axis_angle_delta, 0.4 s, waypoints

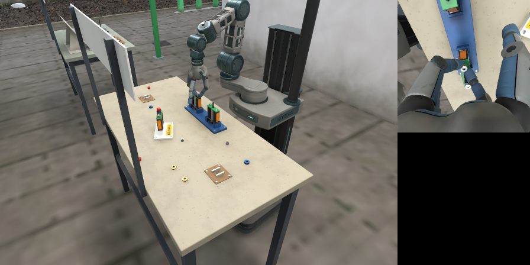R 329 -151 126, 0 0 -100, 46 -89 0, 10, tips 0 -14 158, 99 0 156, 0 15 158, -98 0 156. Base. Camera 1042 828 732, -48 -66 -58, -80 60 -2

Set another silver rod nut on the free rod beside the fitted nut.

position: -0.1 0.0 -0.1; rotation: 0.00 0.00 1.00 33.6; gripper: 2.3; thumb: 0.0 -0.7 -0.1; index: 1.2 0.0 -0.7; middle: 0.0 0.7 -0.1; ring: -1.3 0.0 -0.7
